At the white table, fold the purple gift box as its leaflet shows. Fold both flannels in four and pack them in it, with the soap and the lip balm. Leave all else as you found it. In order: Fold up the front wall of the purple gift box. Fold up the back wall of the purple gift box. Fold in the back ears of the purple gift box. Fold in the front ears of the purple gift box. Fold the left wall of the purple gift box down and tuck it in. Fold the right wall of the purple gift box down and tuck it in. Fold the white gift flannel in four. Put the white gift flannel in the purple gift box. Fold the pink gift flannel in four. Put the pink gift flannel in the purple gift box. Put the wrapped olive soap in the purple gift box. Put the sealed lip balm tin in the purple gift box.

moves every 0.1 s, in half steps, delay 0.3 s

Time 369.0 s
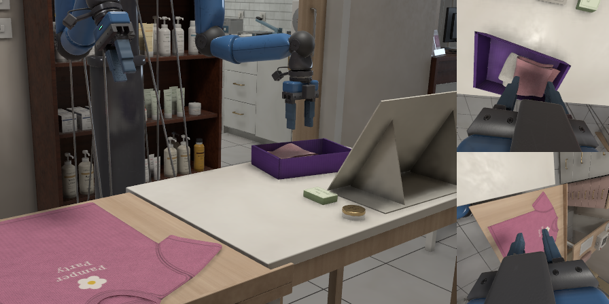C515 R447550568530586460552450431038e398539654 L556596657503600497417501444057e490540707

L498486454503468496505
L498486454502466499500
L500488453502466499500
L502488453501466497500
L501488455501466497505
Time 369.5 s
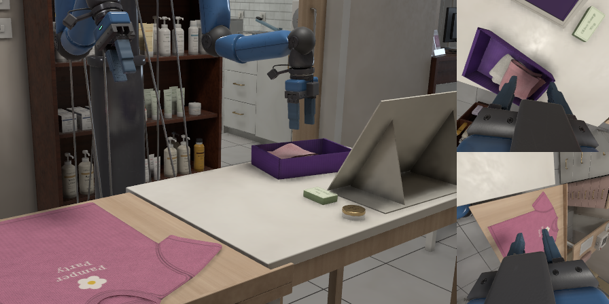C515 R447550568530586460552450431038e398539654 L556592645506600500437504423065e496539701

L501488460502468499500
L502488462502470499500
L503490461501472497500
L503492461499472494504
L504492463497472495500
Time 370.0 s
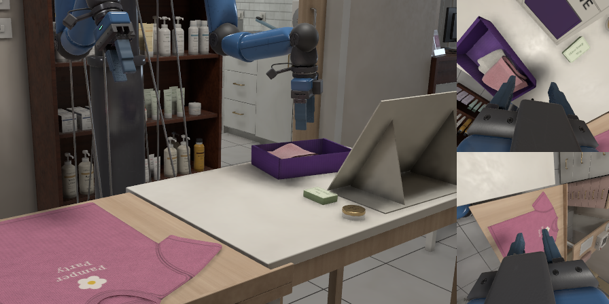C515 R447550568530586460552450431038e398539654 L556589633507600505465507407070e502537692

L506492462497470495500
L507490459497470493500
L506490457498470492504
L507492459499468494500
L507492459497468495500
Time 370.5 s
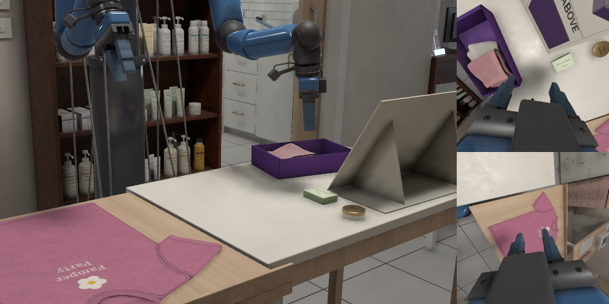C515 R447550568530586460552450431038e398539654 L557587622509599507493507401074e506534684

L506492462497470495500
L507492463497472495504
L507494463497474495500
L506494466497474495500
L505492469497476495500
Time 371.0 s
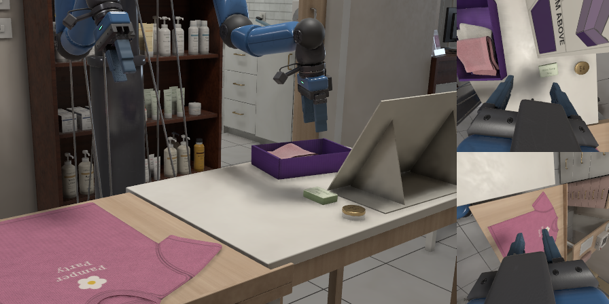C515 R447550568530586460552450431038e398539654 L559585611513599509523505403078e510530674

L506494471497478495504
L504496476500482496500
L504496480500484496500
L504496485498488496500
L502498490499490498500
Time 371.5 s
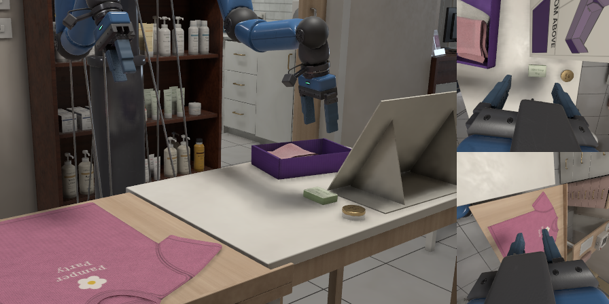C515 R447550568530586460552450431038e398539654 L561583601516598510546502411086e513525665

L501498493
L501498497498500501503
hold
L501500502500500500500
hold
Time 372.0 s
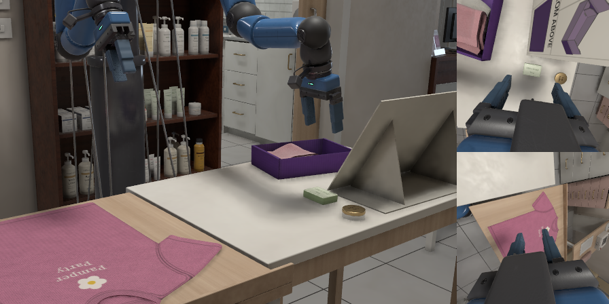C515 R447550568530586460552450431038e398539654 L562583597518598512555500417086e514522661

hold
hold
hold
R498502501 L500502500
R498510501e500512500 L500510500e500512500
R500522500e500526500 L498522501e500526500
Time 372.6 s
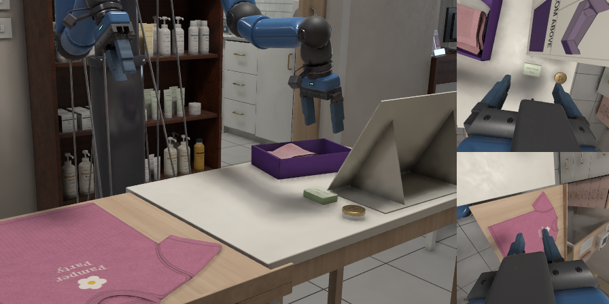C515 R447550568530586460552450431038e398539654 L562583598517598512555500417089e514522661

R500534500e500536500 L498534501e500536500
R500544500e499538503 L500544500e500538500
R500550500e496540506 L500550500e502540499
R500546500e497540504 L500546500e502540499
R501542502e498540501 L500542500e500540500
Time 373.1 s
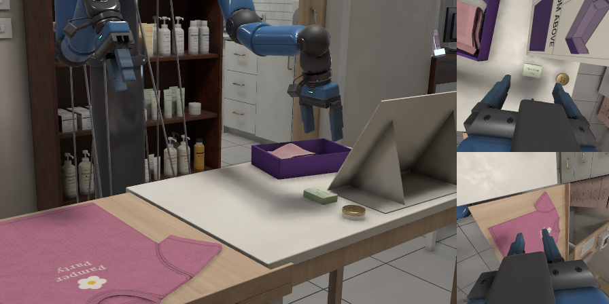C515 R447556568530586460552450431038e398543654 L562589598517598512555500417089e514526661

R501540502e500540500 L500538500e500540500
R500536500e500540500 L500536500e500540500
R500536500e500540500 L500538500e500540500
R500540500e500540500 L500540500e500540500
R500542500e500540500 L500540500e500540500
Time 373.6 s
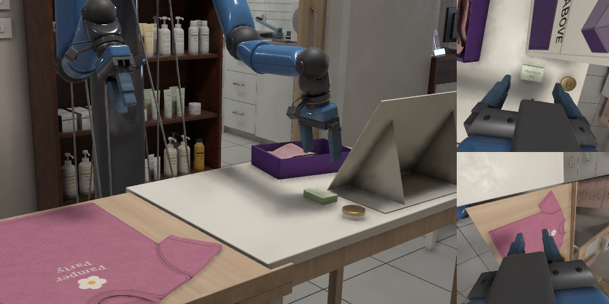C515 R447569568530586460552450431038e397554655 L562601597517598512555500417089e514538661

R500536500e500540500 L500536500e500540500
R498534501e502540499 L500536500e500540500
R498538501e500540500 L499538503e500540500
R500540500e500540500 L499540503e500540500
R500540500e500540500 L500538500e500540500
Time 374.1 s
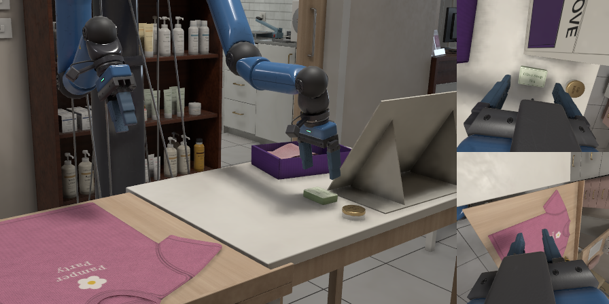C515 R447579568530586460552450431038e397565655 L562612597517598512555500417089e514548661

R500540500e500540500 L500538500e500540500
R500534500e501540497 L500534500e500540500
R500524500e503540492 L500526500e500538500
R500512500e502524495 L500512500e500524500
L500502500
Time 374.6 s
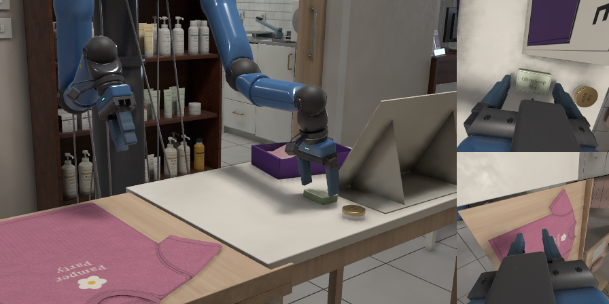C515 R447590568530586460552450431038e397576655 L562623598517598512555500417089e514560661

hold
hold
hold
L500500500500500500497
L500502500
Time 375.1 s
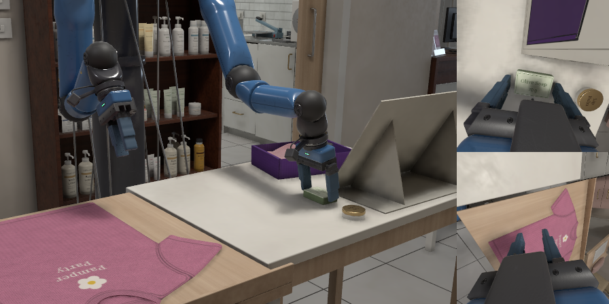C515 R447593568530586460552450431038e398582654 L562625598517598512555500417089e514565661

L500504500
L502506499
L502508499500498500496
L503506501
L501504502
L500502500
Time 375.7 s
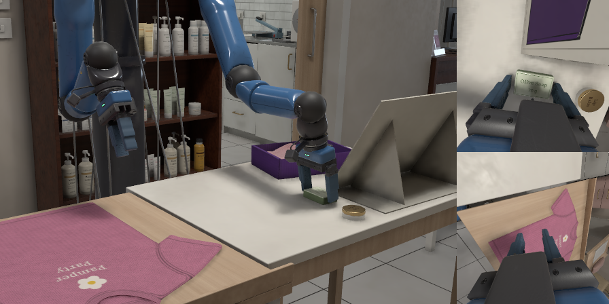C515 R447593568530586460552450431038e398582654 L562626597517598512555500417086e514565661

L500502500500500500496
hold
L500498500500500500496
hold
L500500500498500501496
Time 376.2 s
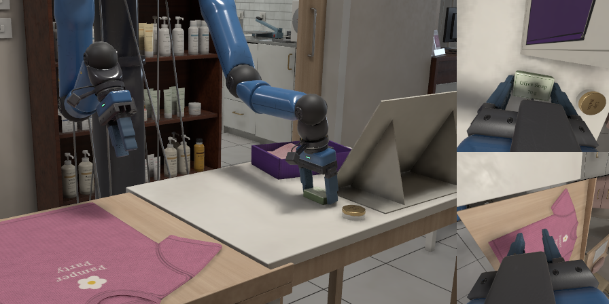C515 R447593568530586460552450431038e398582654 L563628597517598512556500417078e515564660

hold
hold
hold
L498494501
L497488499
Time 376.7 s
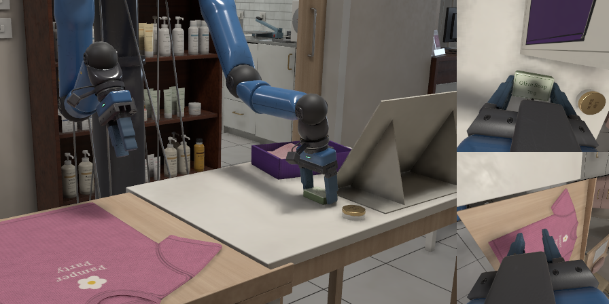C515 R447593568530586460552450431038e398582654 L563627597517598511556500417075e515564661

L496482500
L496480502
L496478502
L495476504
L495476509
L493476514
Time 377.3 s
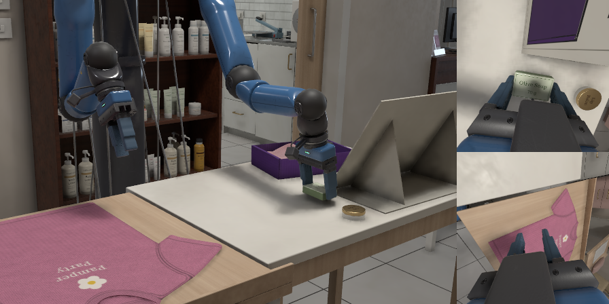C515 R447593568530586460552450431038e398582654 L562624597517598511556500417075e514565661

L491472522499502498500
L490470529
L488470535499502498500
L488472539499502498500
L487474542499502498500
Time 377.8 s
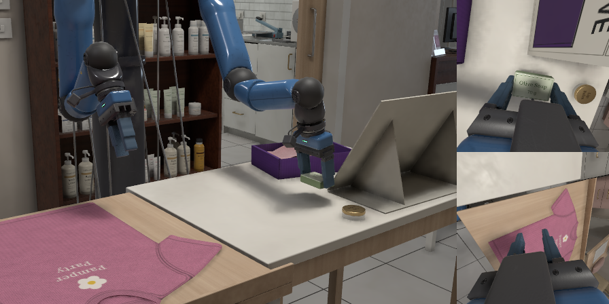C515 R447593568530587460552450431038e398582654 L560617601517598511555499417075e512568664

L488476544499502498500
L489482543499502498500
L493488541499504498500
L496492542
L499496545500502500500
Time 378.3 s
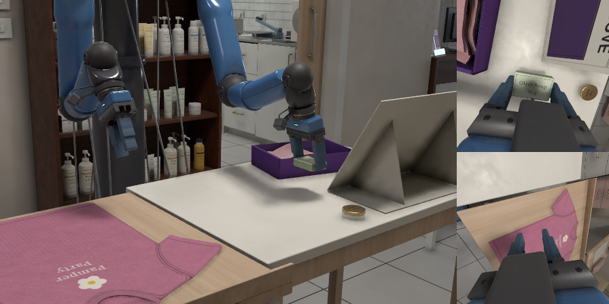C515 R447593568530586460552450431038e398582654 L557610611519598509553497416075e508573674

L505496548500502500500
L509496551
L512498554500502500500
L516498557500504500500
L519496559
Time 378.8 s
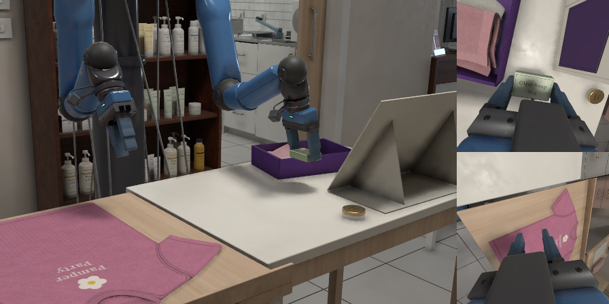C515 R447593568530586460552450431038e398582654 L556608624520598507551496414075e504578683

L522496560501502497500
L521498559
L521498559502502499500
L522498556
L523500553500502500500
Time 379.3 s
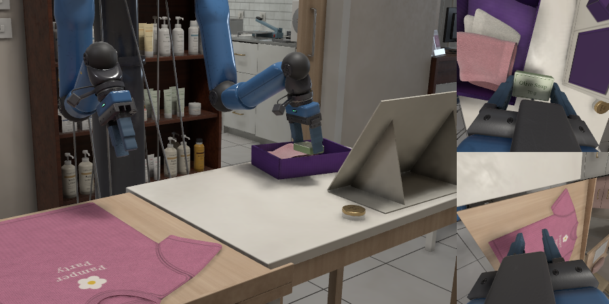C515 R447593568530586460552450431038e398582654 L560607639521598506549495413075e501580693

L521498550500504500500
L520500546
L518500542502502499500
L517500541
L517502541503502501500
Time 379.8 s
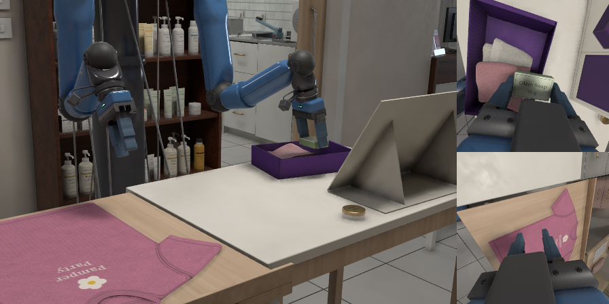C515 R447593568530586460552450431038e398582654 L566607655521598506547495412075e499582700

L520504542
L520506542501502502500
L519506540501504502500
L518506538503504501500
L517506536
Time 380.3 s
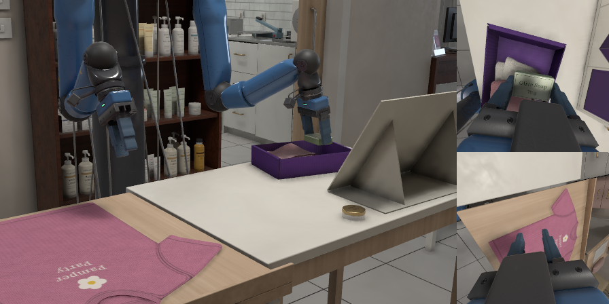C515 R447593568530586460552450431038e398582654 L571608666521598507545497411075e498582703

L516508534503500501500
L515508531503502501500
L515506526
L512504521501502502500
L508504516
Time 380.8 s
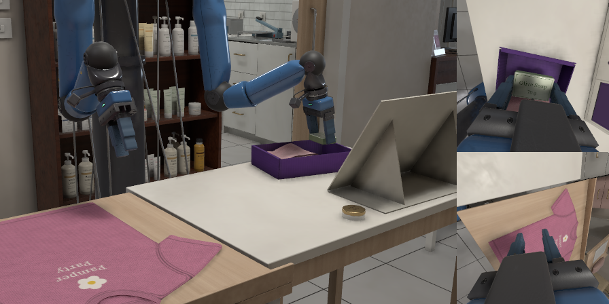C515 R447593568530586460552450431038e398582654 L576610677519598508543499410075e498582704

L505502511
L503500507502500499500
hold
hold
L500508500
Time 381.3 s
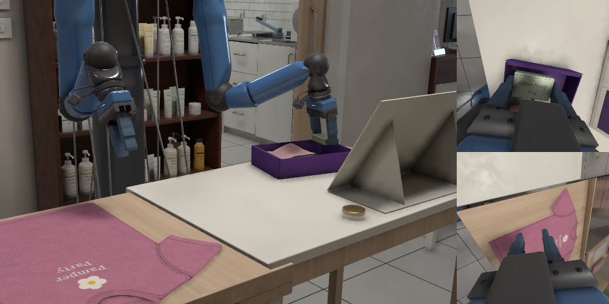C515 R447593568530586460552450431038e398582654 L579611682519598508542500409075e498582705

L500516500
L500520500
L500522500
L500524500
L500524500
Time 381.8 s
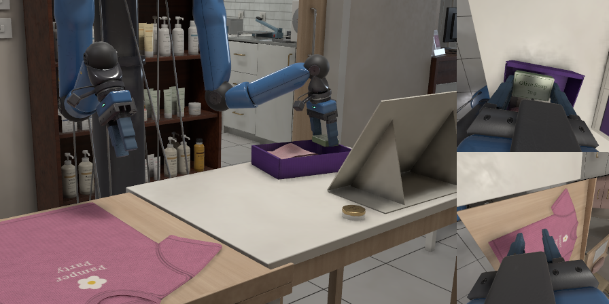C515 R447593568530586460552450431038e398582654 L579613683519598509541500409075e498582705

L500522500
L500520500
L500518500
L500516500
L500514500
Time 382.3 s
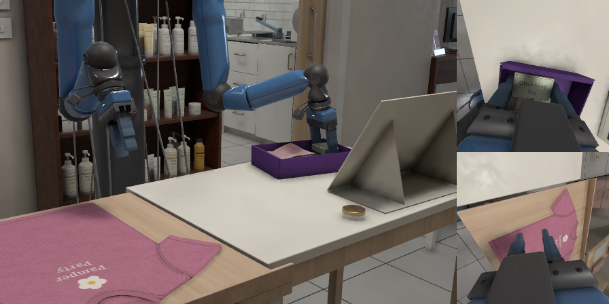C515 R447593568530586460552450431038e398582654 L579620683519598509541500409075e496582706

L500512500
L500512500
L500510500
L500508500
L498506501
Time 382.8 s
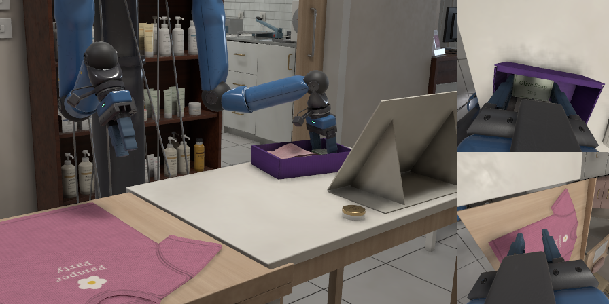C515 R447593568530586460552450431038e398582654 L579624683519598509542500409075e495582706

L498506501
L500506500
hold
L498504501
hold
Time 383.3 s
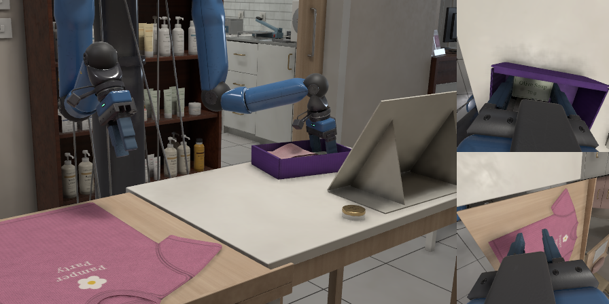C515 R447593568530586460552450431038e398582654 L580626683519598509541500409075e495582706

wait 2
L498502501500500500510
L498502501500500500506
L500498500
L500494500
L500488500
L497484499
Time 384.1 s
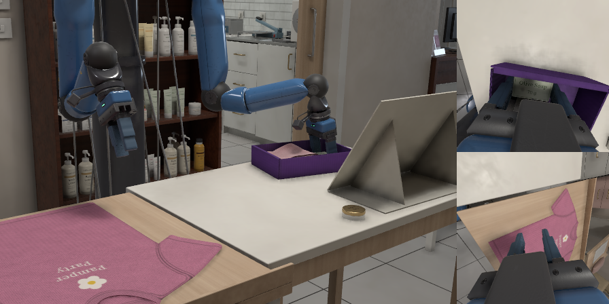C515 R447593568530586460552450431038e398582654 L580627683519598509541500409075e495582706

L497478499
L499474498498500501500
L499468498498502501500
L499464498
L498464496497502499500
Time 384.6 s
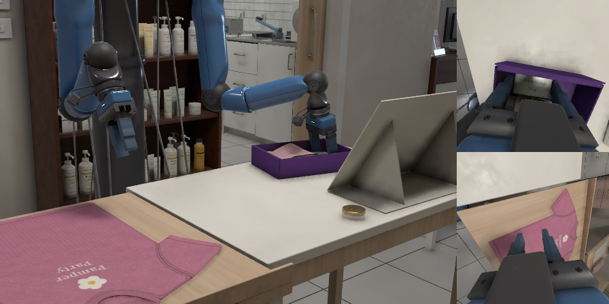C515 R447593568530586460552450431038e398582654 L579623683519598509541500409081e495582706

L497464495496502500500
L496470495496504502500
L496478495498504501500
L496488497
hold
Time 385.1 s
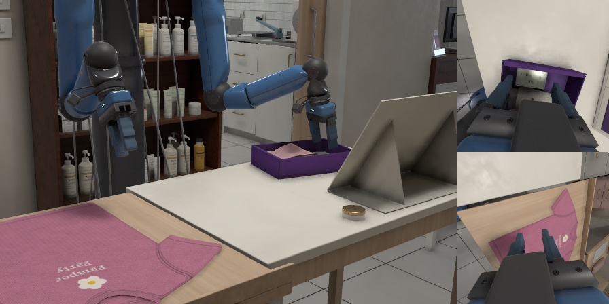C515 R447593568530586460552450431038e398582654 L579614682519598506540498408081e497582705

hold
hold
L497496493500504500500
L491492486500508500500
L487490477500512500500
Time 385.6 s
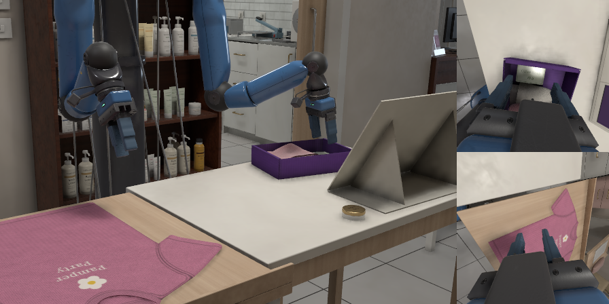C515 R447593568530586460552450431038e398582654 L578611681519598505538497408081e497582705

L482492471498516501497
L477494462497518499500
L475494457499520498500
L475492452499522498500
L473494448498524501500
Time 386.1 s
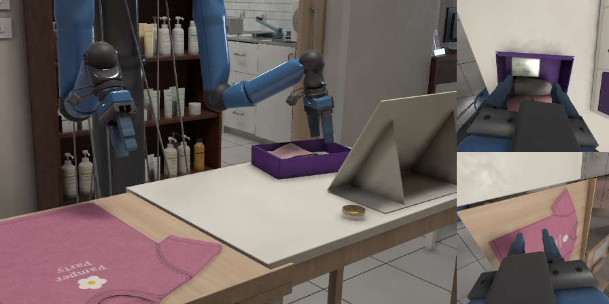C515 R447593568530586460552450431038e398582654 L575609675519598502528497404080e497582705

L472496445498524501500
L472496445499524498500
L472494445499526498500
L473496444497526499497
L475498443497524499500
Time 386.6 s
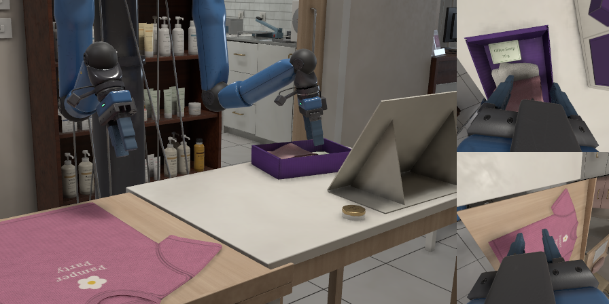C515 R447593568530586460552450431038e398582654 L567608661520598497507496400078e495582704

L476500445498524501500
L477500447499524498500
L479500446498522496500
L478500440498524496500
L478500435498526496497
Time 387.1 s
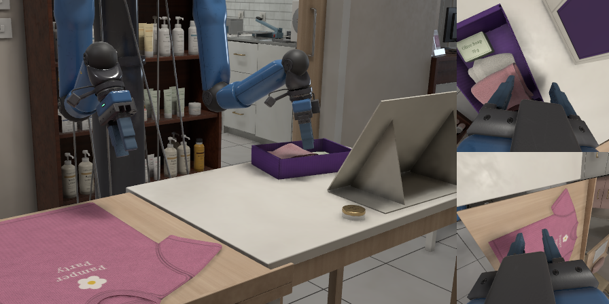C515 R447593568530586460552450431038e398582654 L561607645520598492483495402075e496582701

L478502435498526496500
L479502433498526496500
L480504430498526496500
L483504431498526496500
L486504434498524496500
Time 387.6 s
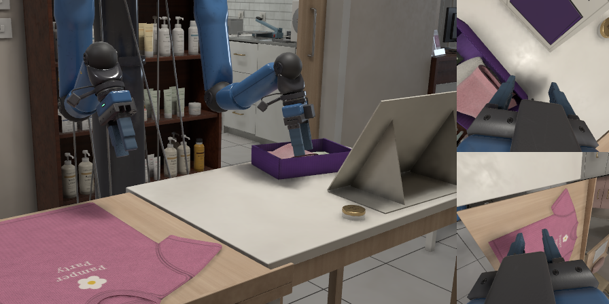C515 R447593568530586460552450431038e398582654 L555607628521597486460496409072e498581696

L490504436498522496497
L496506440498520496500
L501506442498520496500
L507504450498516496500
L514504456499512498500
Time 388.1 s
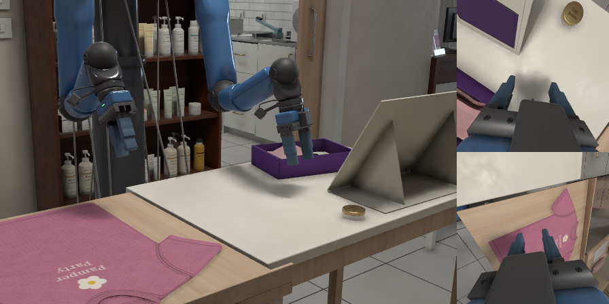C515 R447593568530586460552450431038e398582654 L551609609521596480440497420072e501579687

L522506458499510498500
L528508460498508496500
L532510460498508496500
L533512458499508498500
L534512455499508498500
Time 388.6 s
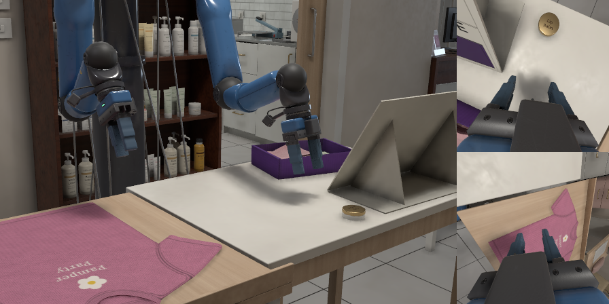C515 R447593568530586460552450431038e398582654 L555611596521595477430498429069e505576678

L533514453499506498500
L533514453497506499500
L534514455496506497500
L531514459498504496500
L528514462499504498500
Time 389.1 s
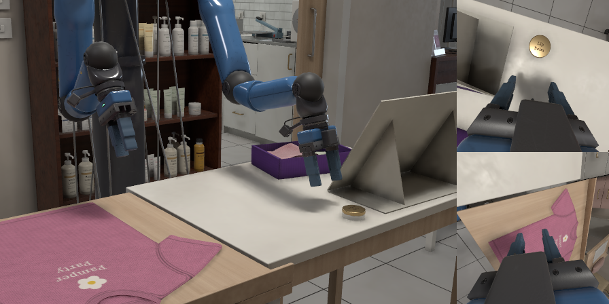C515 R447593568530586460552450431038e398582654 L565615584521595475425499434069e512570668

L526512466500504500500
L522510472499504498500
L518506478499502498500
L512504483
L505502491
